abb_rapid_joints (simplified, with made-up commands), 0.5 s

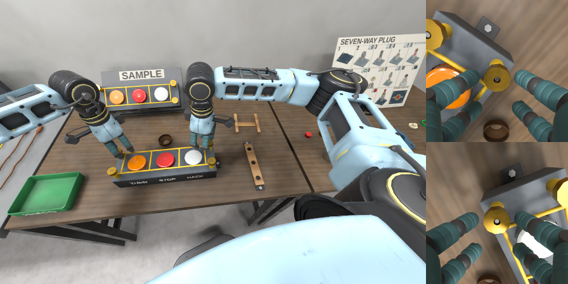R joints 83 44 -83 113 86 -94 -72, 427 -136 95, 0 0 -100, -77 64 0, 34, tips 18 -25 131, 19 25 131, -19 24 131, -19 -24 131. L joints 97 31 -101 89 -83 83 73, 511 119 95, 0 0 -100, 96 29 0, 33, tips 19 24 131, 19 -25 131, -19 -24 131, -19 24 131. Torso joints 683. Base. Camera 122 -30 524, 54 -24 -80, -41 -91 0
T_ROB_R: MoveAbsJ [82.7,44.2,-82.8,113.0,85.8,-94.0,-72.1], v10, fine, tool0;
T_ROB_R: g_MoveTo 33.9;
T_ROB_R: Set_thumb [18.1,-25.3,131.1];
T_ROB_R: Set_index [18.6,24.8,131.3];
T_ROB_R: Set_middle [-18.6,24.5,131.0];
T_ROB_R: Set_ring [-18.6,-24.3,130.9];
T_ROB_L: MoveAbsJ [97.4,31.5,-100.6,88.7,-83.4,83.3,73.3], v10, fine, tool0;
T_ROB_L: g_MoveTo 32.8;
T_ROB_L: Set_thumb [18.6,24.4,130.9];
T_ROB_L: Set_index [18.6,-24.6,131.1];
T_ROB_L: Set_middle [-18.6,-23.6,130.6];
T_ROB_L: Set_ring [-18.6,24.4,131.4];
Set_torso [682.9];
Set_base [0.0,0.0,0.0];

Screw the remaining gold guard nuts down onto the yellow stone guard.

T_ROB_R: MoveAbsJ [82.4,46.3,-82.9,118.6,86.0,-93.8,-147.9], v50, fine, tool0;
T_ROB_R: g_MoveTo 18.0;
T_ROB_R: Set_thumb [18.1,-16.0,131.2];
T_ROB_R: Set_index [18.6,18.3,131.4];
T_ROB_R: Set_middle [-18.6,16.5,131.0];
T_ROB_R: Set_ring [-18.6,-18.3,131.0];
T_ROB_L: MoveAbsJ [98.5,32.8,-102.6,86.3,-82.3,82.2,148.6], v50, fine, tool0;
T_ROB_L: g_MoveTo 21.5;
T_ROB_L: Set_thumb [18.6,19.0,130.9];
T_ROB_L: Set_index [18.6,-19.0,131.1];
T_ROB_L: Set_middle [-18.6,-18.4,131.4];
T_ROB_L: Set_ring [-18.6,17.5,131.4];
Set_torso [684.5];
Set_base [-0.1,0.0,0.0];
